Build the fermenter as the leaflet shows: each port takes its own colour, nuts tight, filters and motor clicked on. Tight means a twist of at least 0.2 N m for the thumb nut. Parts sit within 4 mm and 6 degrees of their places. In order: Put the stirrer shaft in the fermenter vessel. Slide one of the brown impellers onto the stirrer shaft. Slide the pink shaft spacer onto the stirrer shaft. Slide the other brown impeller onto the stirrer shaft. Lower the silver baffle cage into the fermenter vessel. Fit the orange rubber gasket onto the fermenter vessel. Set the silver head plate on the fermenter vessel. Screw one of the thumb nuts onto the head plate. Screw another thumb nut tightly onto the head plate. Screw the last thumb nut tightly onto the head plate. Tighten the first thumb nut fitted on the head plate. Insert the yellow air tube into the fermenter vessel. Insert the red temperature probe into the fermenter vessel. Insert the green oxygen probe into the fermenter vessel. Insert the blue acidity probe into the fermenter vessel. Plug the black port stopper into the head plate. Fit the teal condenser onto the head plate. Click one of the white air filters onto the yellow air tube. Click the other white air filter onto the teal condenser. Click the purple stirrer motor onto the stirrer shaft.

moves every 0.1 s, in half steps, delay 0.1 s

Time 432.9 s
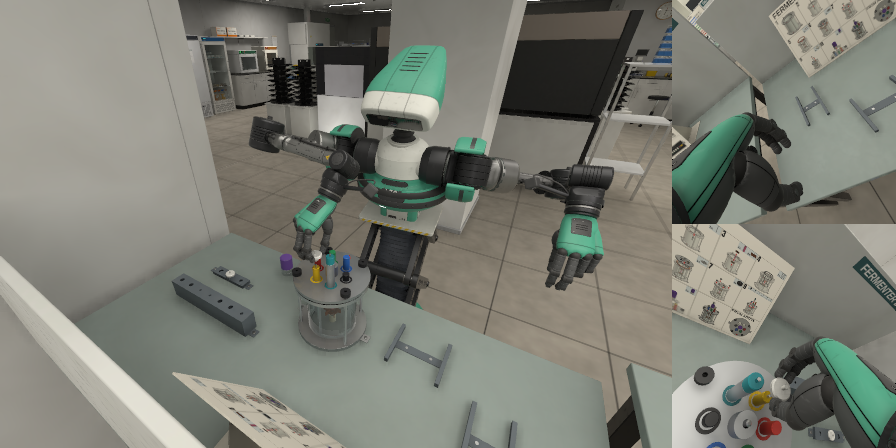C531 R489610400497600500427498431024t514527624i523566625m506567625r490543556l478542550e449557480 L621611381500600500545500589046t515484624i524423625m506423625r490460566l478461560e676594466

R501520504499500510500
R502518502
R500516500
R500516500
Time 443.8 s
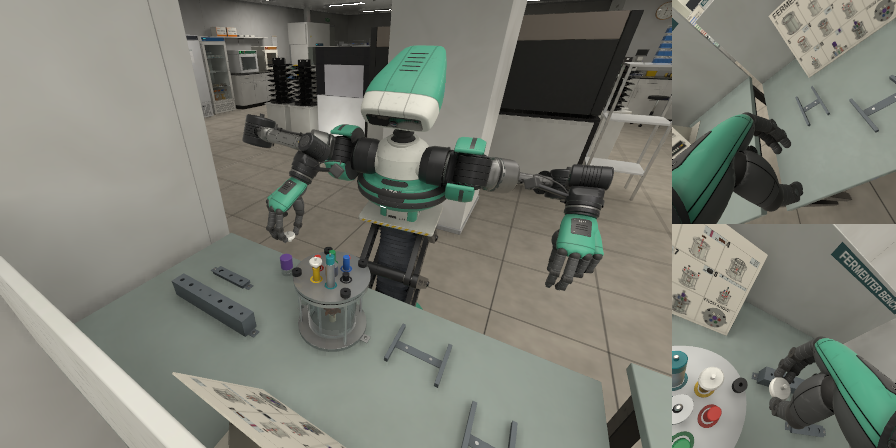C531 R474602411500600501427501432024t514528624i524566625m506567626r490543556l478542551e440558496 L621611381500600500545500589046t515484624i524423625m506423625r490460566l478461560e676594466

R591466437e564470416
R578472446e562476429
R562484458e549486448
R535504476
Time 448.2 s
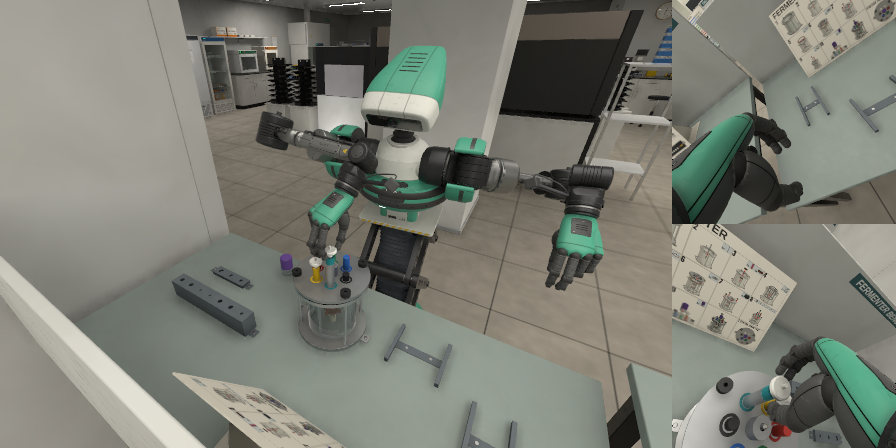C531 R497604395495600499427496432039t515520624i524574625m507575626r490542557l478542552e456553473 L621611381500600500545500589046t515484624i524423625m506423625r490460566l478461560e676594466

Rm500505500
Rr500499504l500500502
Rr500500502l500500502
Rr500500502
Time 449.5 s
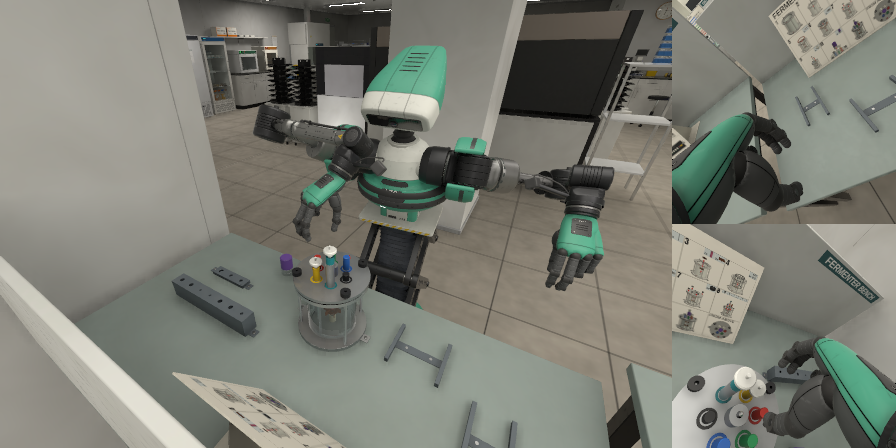C531 R490596406496600498413496450060t515509624i524584625m507584625r490540566l479539560e454550478 L621611381500600500545500589046t515484624i524423625m506423625r490460566l478461560e676594466

R439542595500546498500e481468570
R441550593500548498500e478484562
R446560592503548496500e471508551
R446568588503546496500
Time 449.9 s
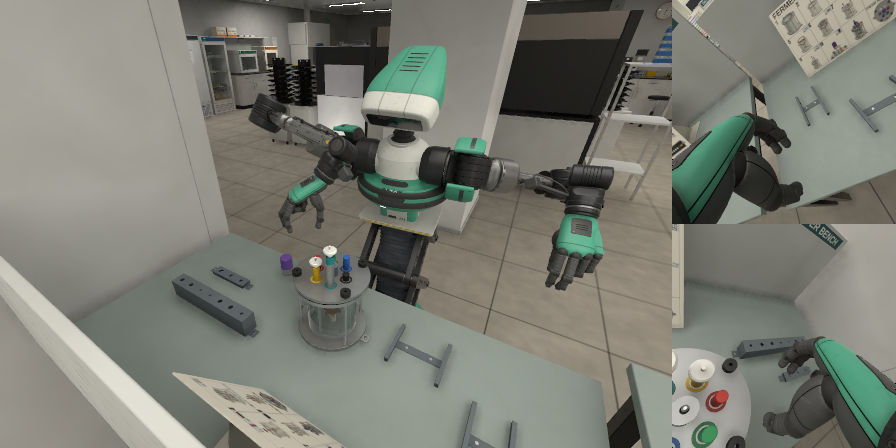C531 R478606426497600499402497482060t515509624i524584625m507584625r490540566l479539560e448545492 L621611381500600500545500589046t515484624i524423625m506423625r490460566l478461560e676594466

R449574584500544498500
R451578580500544498500
R455582579502544498500
R458584575502542498500e475542535
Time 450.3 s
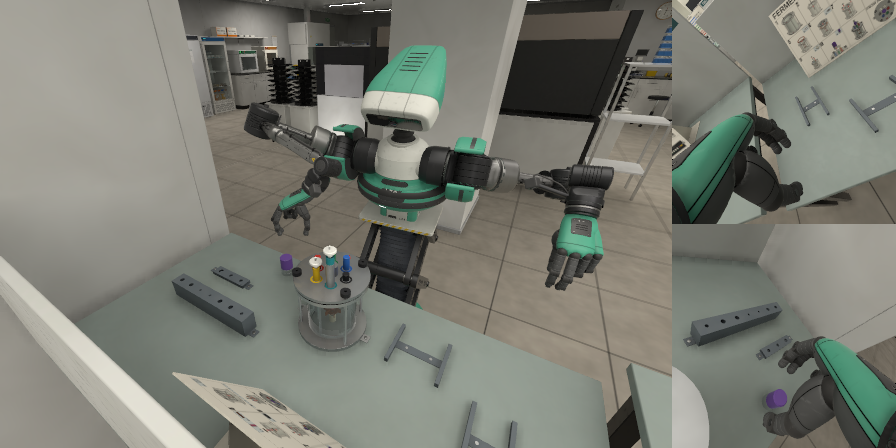C531 R467621444499600499401499514060t515509624i524584625m507584625r490540566l479539560e441552502 L621611381500600500545500589046t515484624i524423625m506423625r490460566l478461560e676594466

R460586571502540498500e477544535
R463582566502538500500e477552533
R469572554502534500500
R477560539500528498500
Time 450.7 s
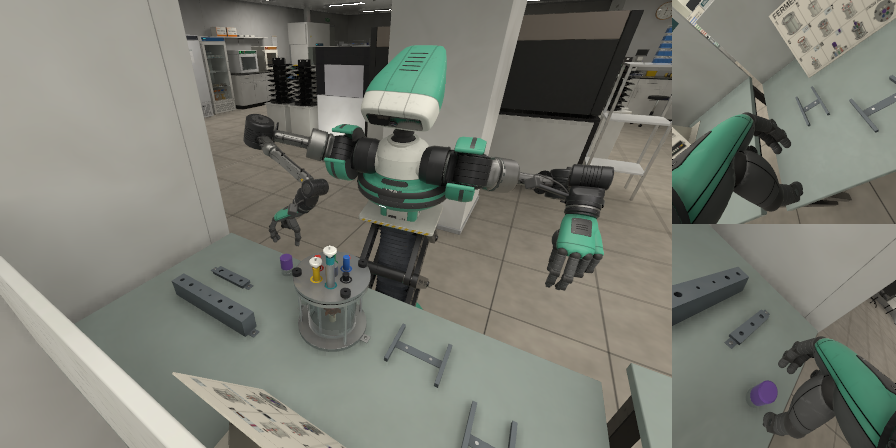C531 R459639459500600500409500542060t515509624i524584625m507584625r490540566l479539560e435562510 L621611381500600500545500589046t515484624i524423625m506423625r490460566l478461560e676594466

R487544521500518500500
R497532508500510500500
R500518500500504500500
R500506500
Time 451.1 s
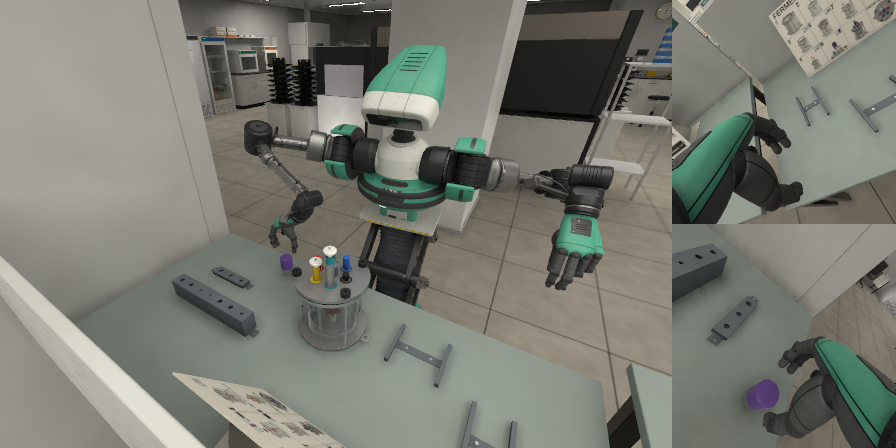C531 R457648462500600500415500553060t515509624i524584625m507584625r490540566l479539560e434568512 L621611381500600500545500589046t515484624i524423625m506423625r490460566l478461560e676594466

hold
hold
R499514506
R499532510
R499544510
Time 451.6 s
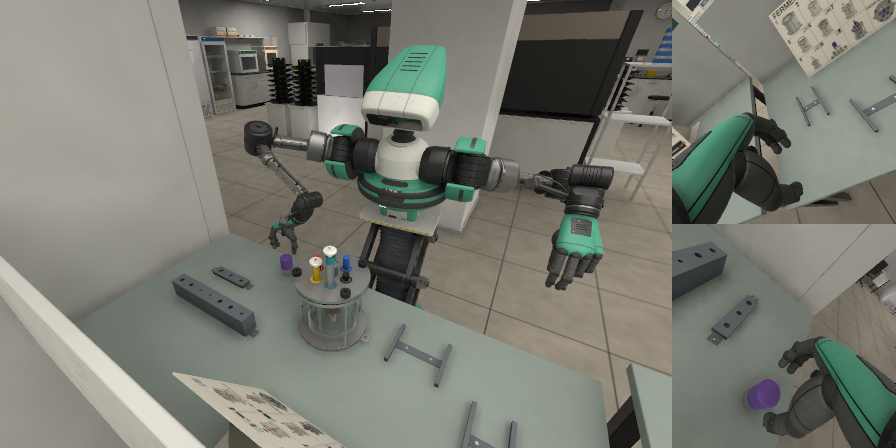C531 R457649463500600500415500553060t515509624i524584625m507584625r490540566l479539560e433569512 L621611381500600500545500589046t515484624i524423625m506423625r490460566l478461560e676594466

R497546508e496532497
R497542504e496540497
R500534502e496534499
R500520500
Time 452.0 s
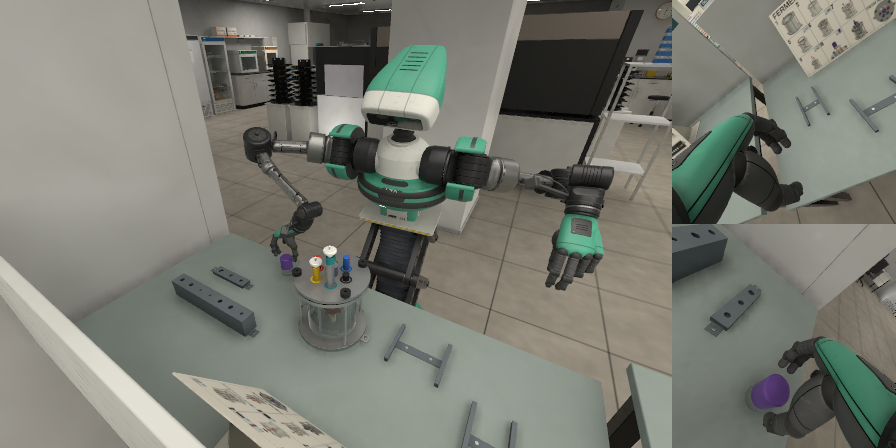C531 R457659465500600500415500553060t515509624i524584625m507584625r490540566l479539560e433575511 L621611381500600500545500589046t515484624i524423625m506423625r490460566l478461560e676594466

hold
hold
hold
Rt500506500i499494500m500494500
Rt500511500i499488500m500489500
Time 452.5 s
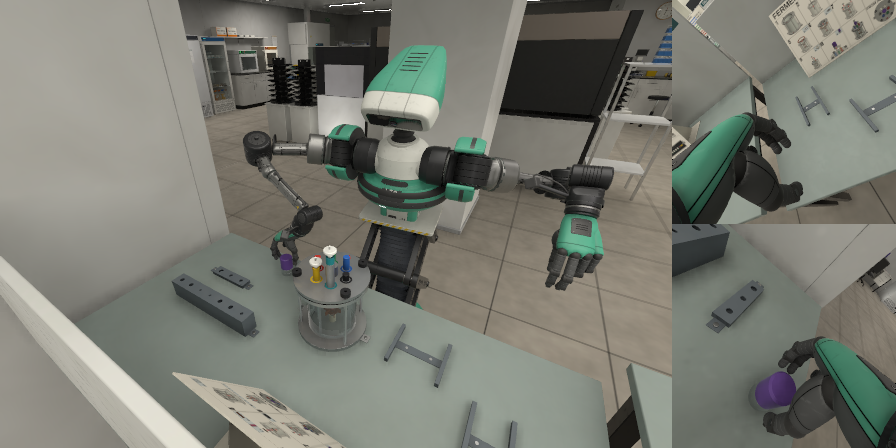C531 R457661464500600500415500553060t515509624i524584625m507584625r490540566l479539560e432577511 L621611381500600500545500589046t515484624i524423625m506423625r490460566l478461560e676594466

Rt500512500i500488500m500488500
Rt500511500i500489500m500489500
Rt500498500i500495500m500495500
Rt501500500i500499500m500499500
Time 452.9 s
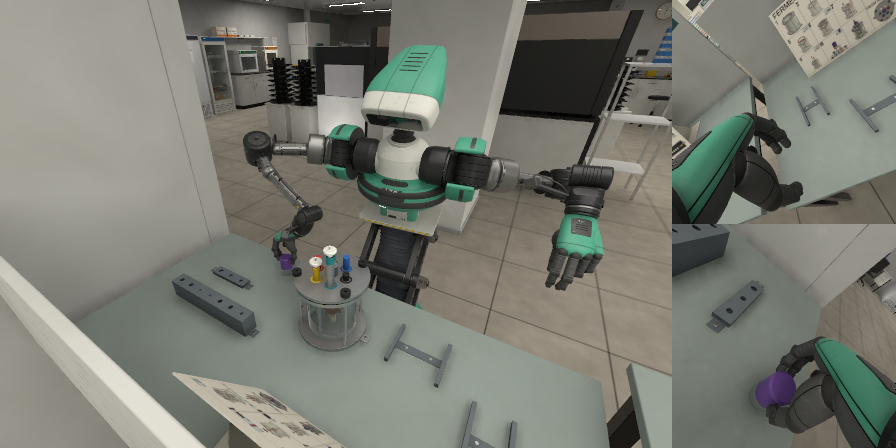C531 R457661464500600500415500553038t515519625i524572625m507572625r490540566l479539560e432577511 L621611381500600500545500589046t515484624i524423625m506423625r490460566l478461560e676594466

Rt501513497i499494499m499495498r500500498l500500498
Rt502528493i499489497m499489496r500500497l500500497
Rt503535488i498484495m499485494l501500497
Rt503533489r500500497l501501497
Rt504533489i498482495m500483494r500500497
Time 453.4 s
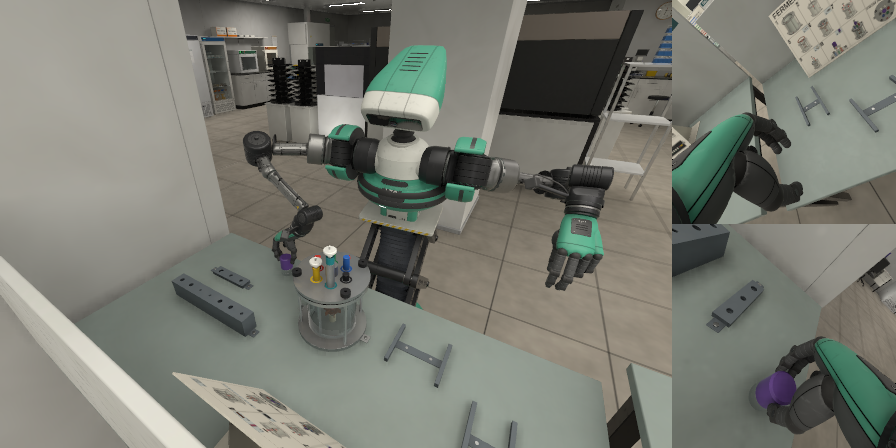C531 R457661464500600500415500553035t515521624i524571625m506570625r490540563l479539557e432577511 L621611381500600500545500589046t515484624i524423625m506423625r490460566l478461560e676594466

Rt503532490l500500498
Rt503531490m500484494r500500497l500500498
Rt503529491i497484496m499485495l500500498
Rt503527493i497486497m499487496r500501497l500501498
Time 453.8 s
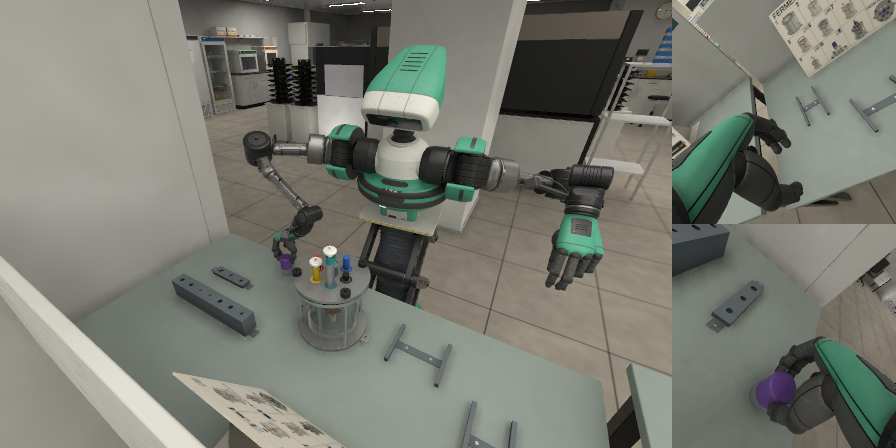C531 R457661465500600500415500553035t514521624i525571625m506570625r490540560l479539555e432577511 L621611381500600500545500589046t515484624i524423625m506423625r490460566l478461560e676594466

R500488500t502524494i498487497m500488496l500501498
R500472500t502523494r500501498
R504458497t502522494i499488497m500489496r500501498l500501499
R509452489t502521495l500501499
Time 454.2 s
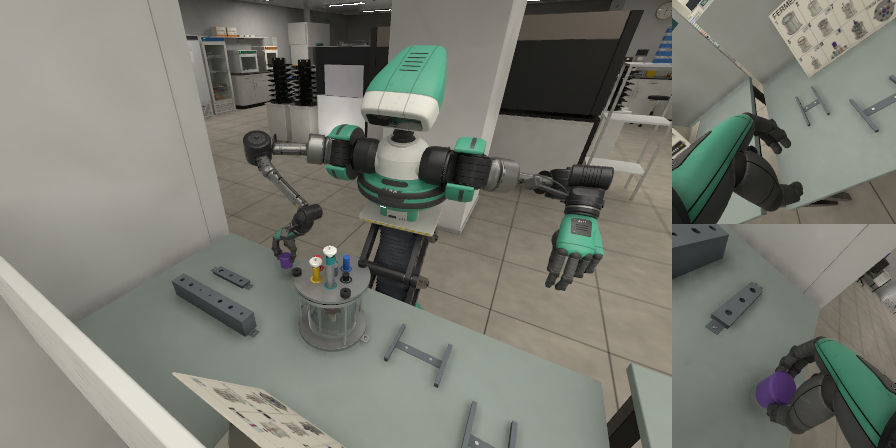C531 R457659464500600500415500553035t515520624i524571625m506570625r490541557l479541552e432577512 L621611381500600500545500589046t515484624i524423625m506423625r490460566l478461560e676594466

R515444476r499501499
R523432461t502523494r499502499
R533420448i498488497e515460446
R538410440t502524494i498487497e528430437
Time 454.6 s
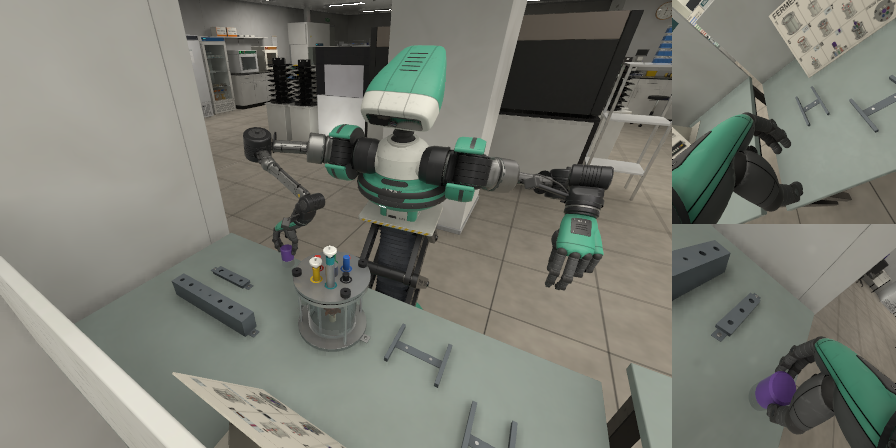C531 R460647460500600500415500553035t515520624i524571625m506570625r490542556l478542551e433573509 L621611381500600500545500589046t515484624i524423625m506423625r490460566l478461560e676594466

R543404437t502525494m500488496e543402437
R545404435t502526493e558388443
R545406433e573386449
R545410433e580400456
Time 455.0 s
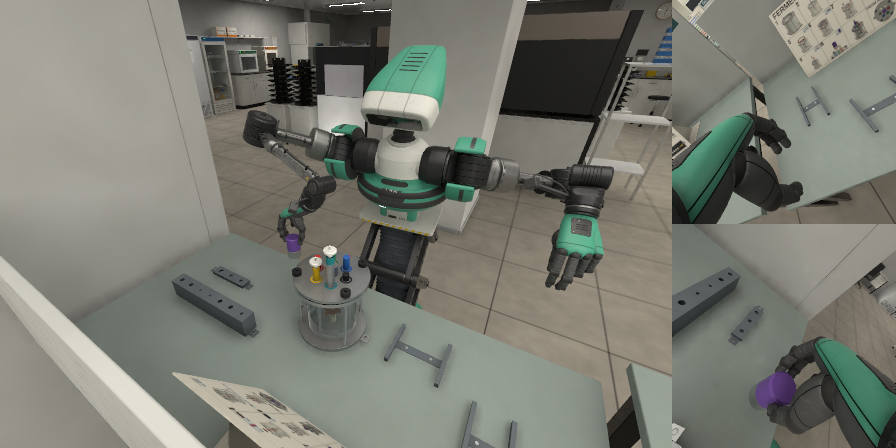C531 R468628446500600500415500553035t514520624i524571625m506570625r490543556l478542551e442554496 L621611381500600500545500589046t515484624i524423625m506423625r490460566l478461560e676594466

R546410429e578422460
R548412428e576440460
R550416426t503525494e578452458
R554420426e578466456
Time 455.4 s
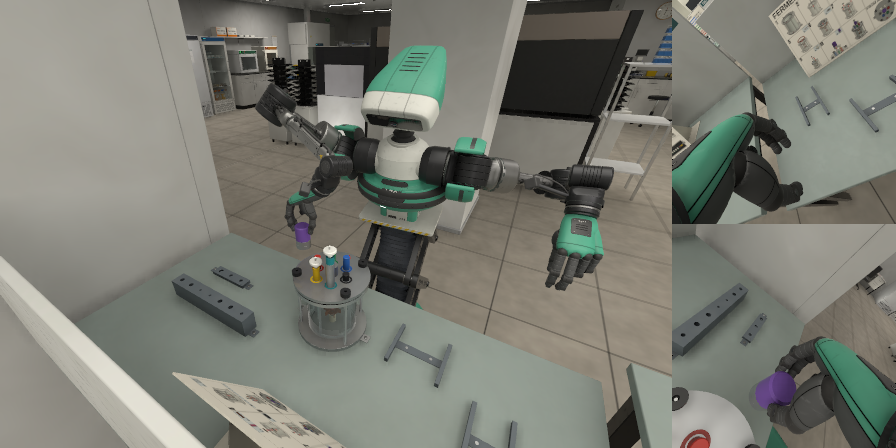C531 R478609431500600501415500553035t514520624i524571625m506570625r490543556l478542551e459537486 L621611381500600500545500589046t515484624i524423625m506423625r490460566l478461560e676594466

R556428425e587472453
R559436423e585484451
R556454429t502524494m500489496e574502447
R550478440e557516451
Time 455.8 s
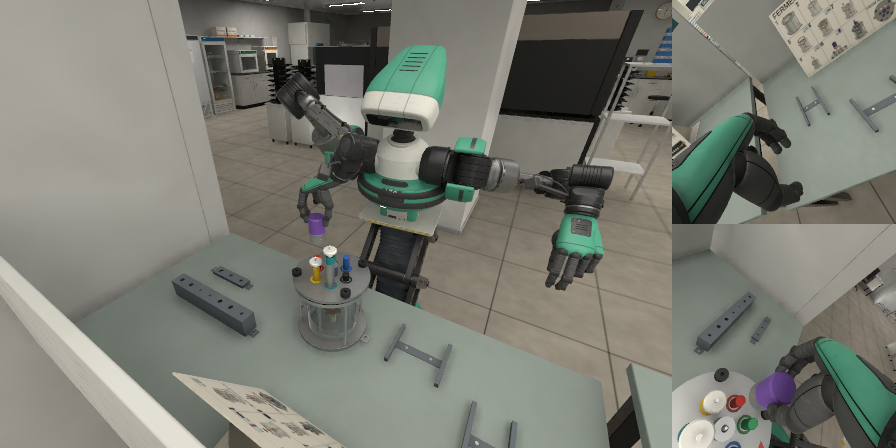C531 R490594415500600501415499553035t515520624i524571625m506570625r490543556l478542551e477530476 L621611381500600500545500589046t515484624i524423625m506423625r490460566l478461560e676594466

R536502456e539518463
R519520476
R505534491t502523495
R500542498
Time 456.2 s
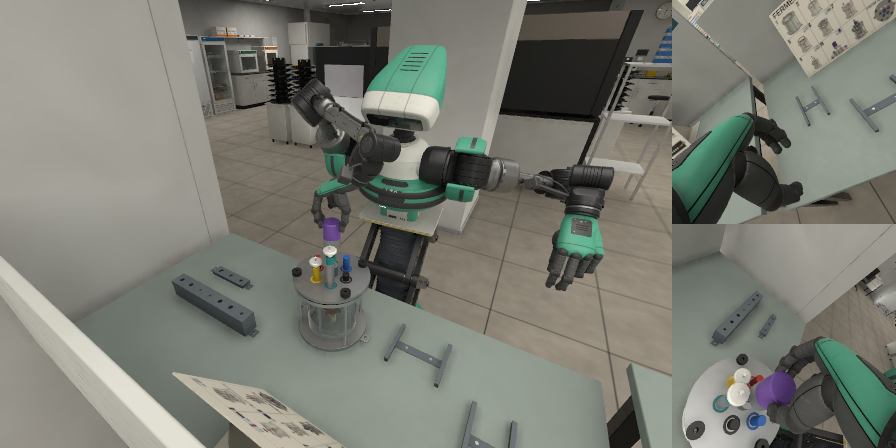C531 R498593405500600501415499553035t515520624i524571625m506570625r490543556l478542551e486534468 L621611381500600500545500589046t515484624i524423625m506423625r490460566l478461560e676594466

R500534502
hold
hold
hold
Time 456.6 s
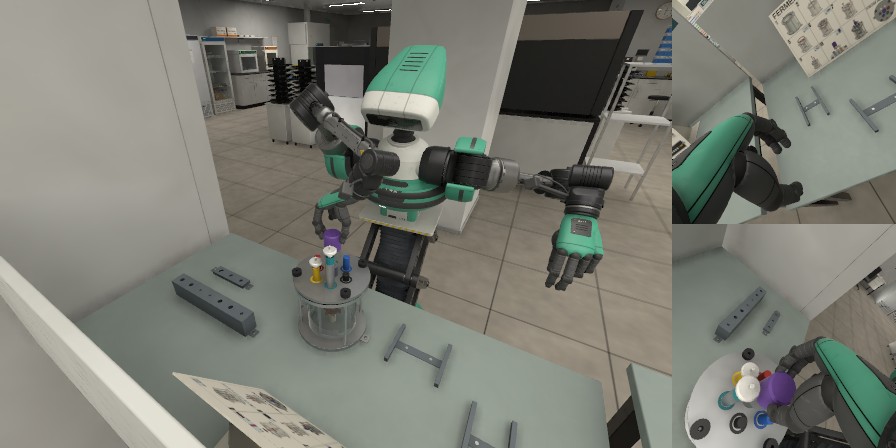C531 R498600405500600500415500553035t514520625i524570625m506570625r490543556l478542551e485536466 L621611381500600500545500589046t515484624i524423625m506423625r490460566l478461560e676594466

hold
R495510505498500500500t502522494i498488497m500490497
R492522511
R493526509498500500500
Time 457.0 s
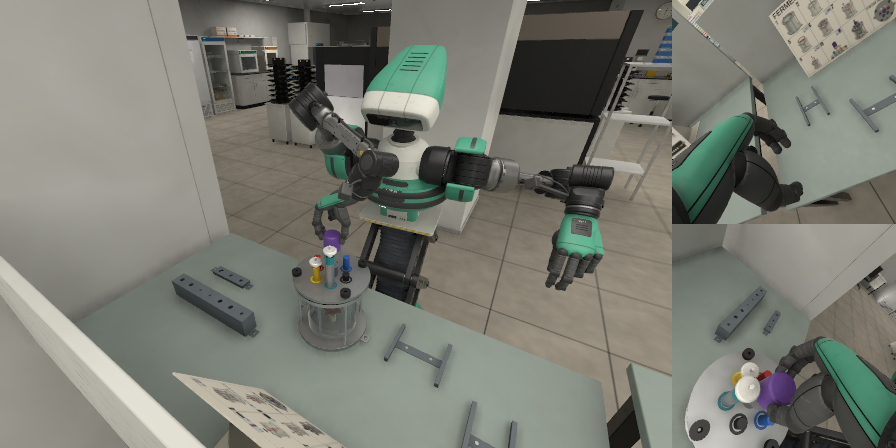C531 R498601406500600499415500553035t514520625i524571625m507570625r490543556l478542551e484536466 L621611381500600500545500589046t515484624i524423625m506423625r490460566l478461560e676594466

R497524506t503523494
R499524504
R500522502t503524494i498487497m500489497
R500520500e504502497
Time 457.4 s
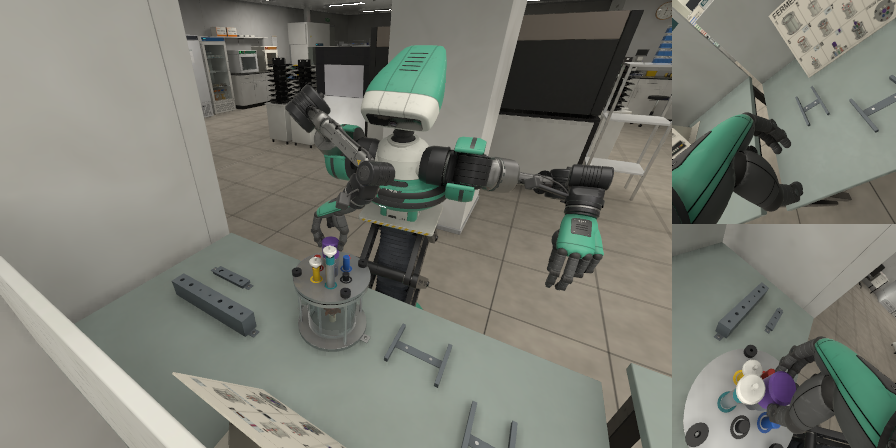C531 R497607407500600499415501553035t515520624i524571625m507570625r490543556l478542551e482537466 L621611381500600500545500589046t515484624i524423625m506423625r490460566l478461560e676594466

R500516500
R500514500
R500514500
R500508500t502523494
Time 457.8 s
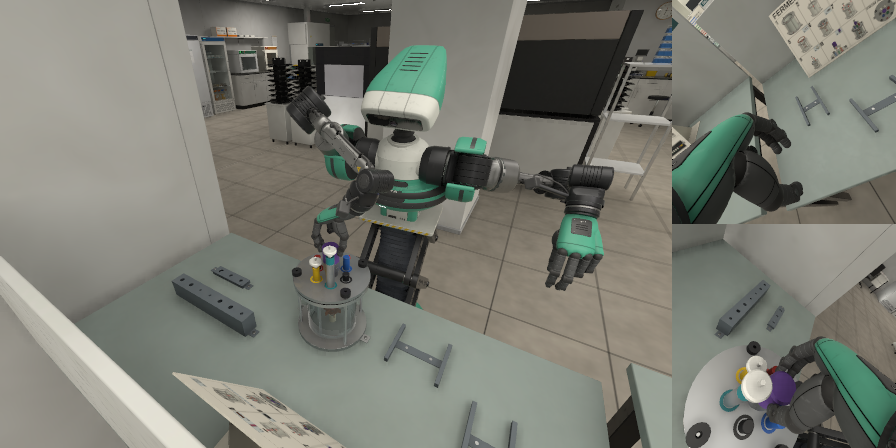C531 R497611407500600499415501553035t515520624i524570626m507570626r490543556l478542551e483538466 L621611381500600500545500589046t515484624i524423625m506423625r490460566l478461560e676594466

hold
R498506500
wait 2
R500500500
R500494500
R498494500
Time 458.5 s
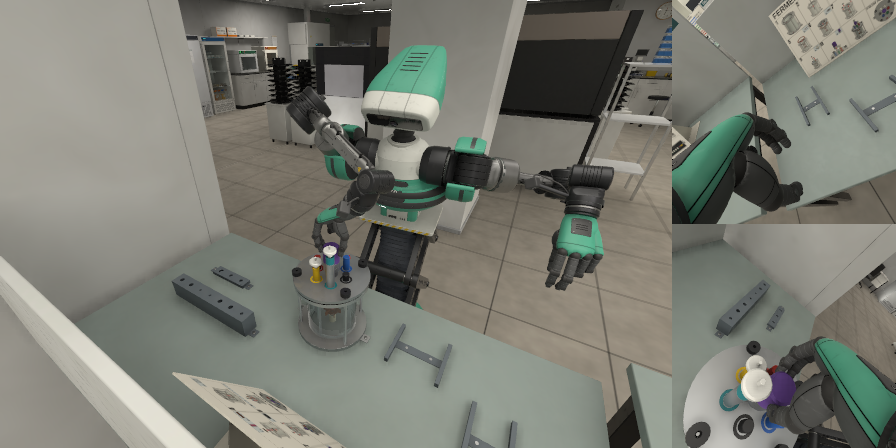C531 R497611407500600499415500553035t515520624i524570626m507569625r490543556l478542551e483538465 L621611381500600500545500589046t515484624i524423625m506423625r490460566l478461560e676594466

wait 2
R498496500t501512498i499494499m500495498
Rt499500500i500499500m500499500
Rt500499500i500501500m500501500
Rt500499500i500502500m500502500
Rt500499500i500503500m500502500
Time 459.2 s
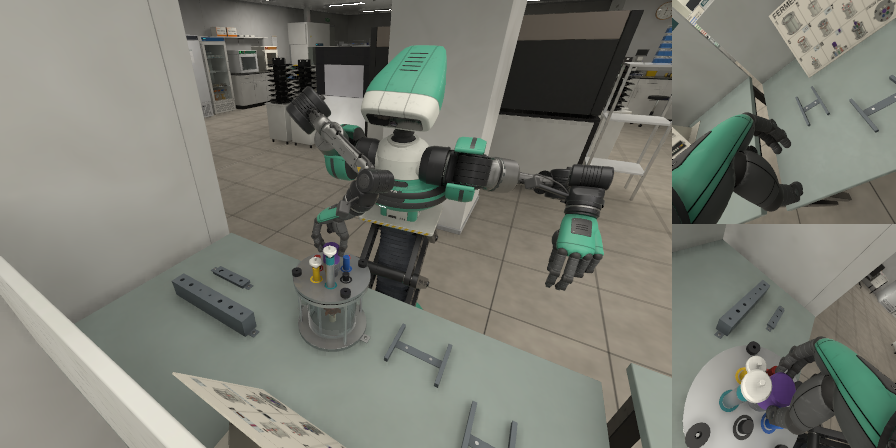C531 R497610407500600499415500553038t514517625i524571626m507570626r490543556l478542551e482538466 L621611381500600500545500589046t515484624i524423625m506423625r490460566l478461560e676594466

Rt500498500i500503500m500503500
Rt501493500i500508500m500509500r500498504l500499503
Ri500508500m500509500
Rt501497500r500498507l501498506
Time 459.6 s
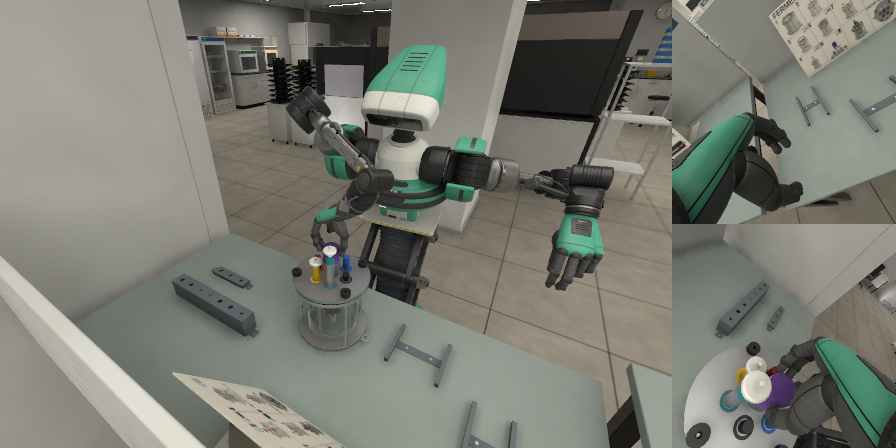C531 R497610407500600499415501553046t514514625i524575626m507575626r490543556l478541552e482538466 L621611381500600500545500589046t515484624i524423625m506423625r490460566l478461560e676594466

hold
Rt500502500r500500504l500500503
Rr500500502l500500502
Rr500500502
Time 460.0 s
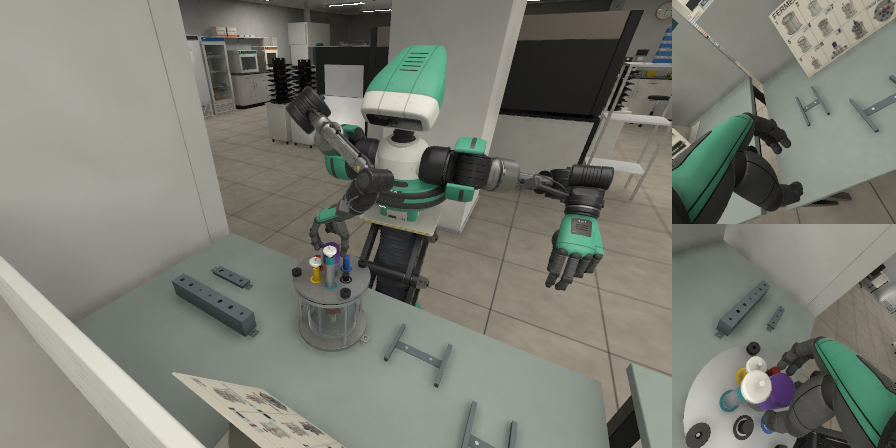C531 R497610407500600499415501553055t515512625i524581626m507581626r490541564l478540558e482538466 L621611381500600500545500589046t515484624i524423625m506423625r490460566l478461560e676594466

hold
R502486500i499500500r500500502l501500501
R502462500
R500442502
R500432502
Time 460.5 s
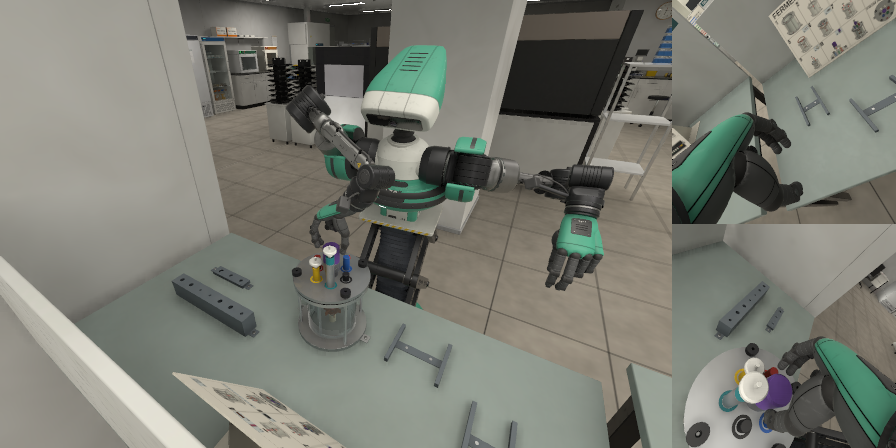C531 R497607407500600499415501553054t515512625i524581626m507581626r490541566l479539559e483537466 L621611381500600500545500589046t515484624i524423625m506423625r490460566l478461560e676594466

R495434505500492500500
R489450511500476500500e492472533
R470466526500458500500
R447476548500442502500
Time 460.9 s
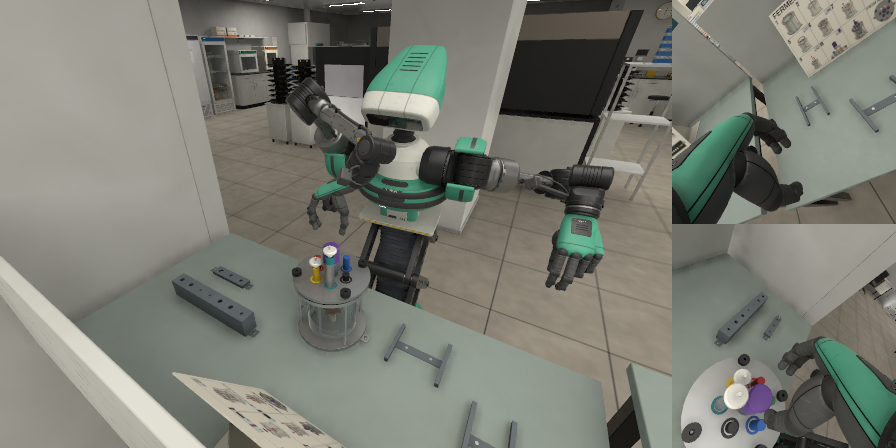C531 R496594408500600499411501546054t515512625i523581626m507581626r490541566l479539559e482532471 L621611381500600500545500589046t515484624i524423625m506423625r490460566l478461560e676594466

R427486567502432502500
R415496580502430502500
R415502580502432502500e385534626
R426506573502440502500e388566614
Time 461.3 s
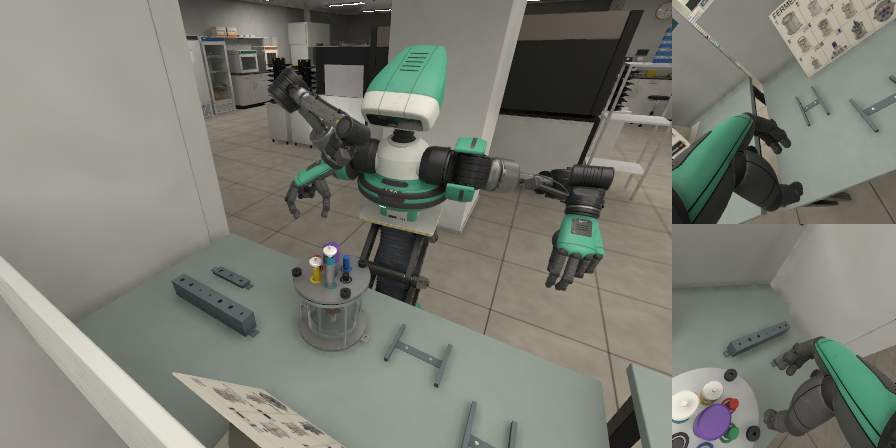C531 R482591420500600499400500501054t515512625i523581626m507581626r490541566l479539559e463529492 L621611381500600500545500589046t515484624i524423625m506423625r490460566l478461560e676594466

R440510559502454500500e411574593
R454510540502468500500
R473504525500482502500
R489502511
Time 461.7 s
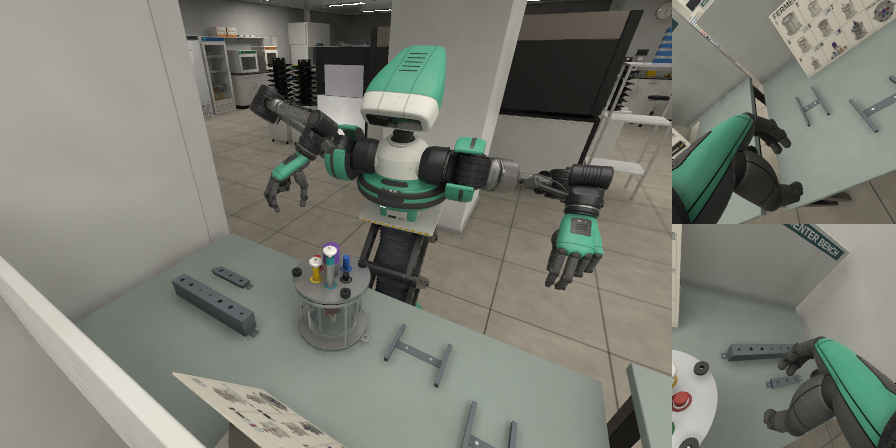C531 R469593433501600500406500465054t515512625i523581626m507581626r490541566l479539559e445542513 L621611381500600500545500589046t515484624i524423625m506423625r490460566l478461560e676594466

R498500502
R500500500502500500500
R500500500
hold
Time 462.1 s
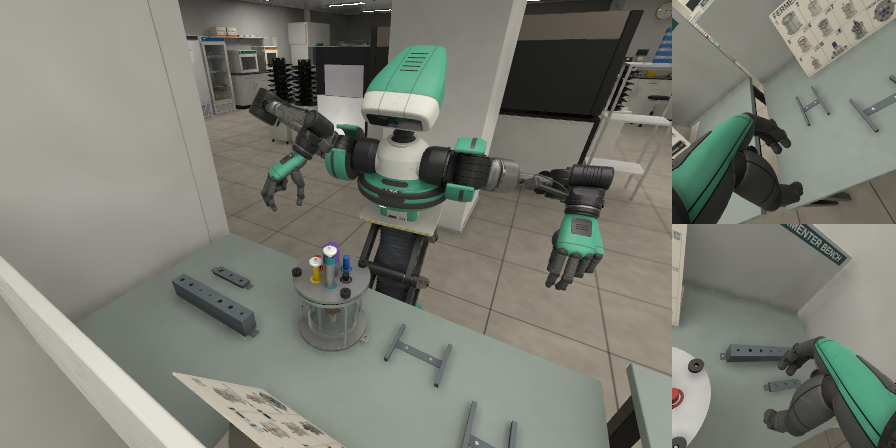C531 R467593434500600499407499462054t515512625i523581626m507581626r490541566l479539559e443544516 L621611381500600500545500589046t515484624i524423625m506423625r490460566l478461560e676594466

hold
hold
hold
hold
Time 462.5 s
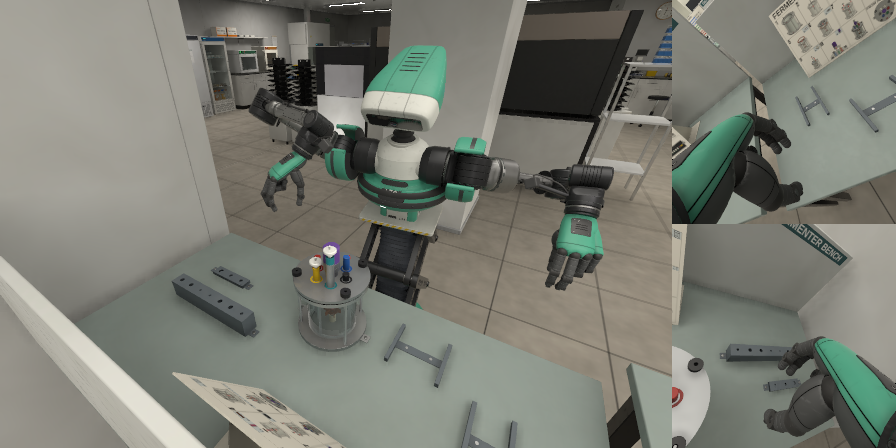C531 R467593434500600500407500462054t515512625i523581626m507581626r490541566l479539559e443544516 L621611381500600500545500589046t515484624i524423625m506423625r490460566l478461560e676594466

hold
hold
hold
hold
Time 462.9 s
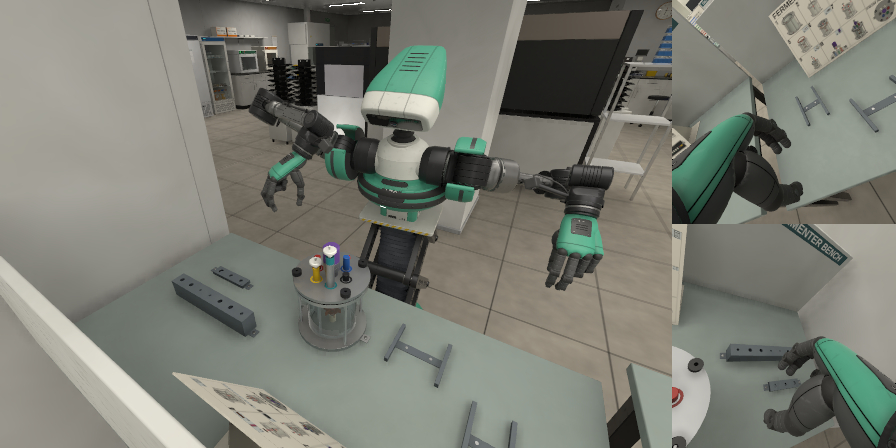C531 R467593434500600500407500462054t515512625i523581626m507581626r490541566l479539559e443544516 L621611381500600500545500589046t515484624i524423625m506423625r490460566l478461560e676594466

done
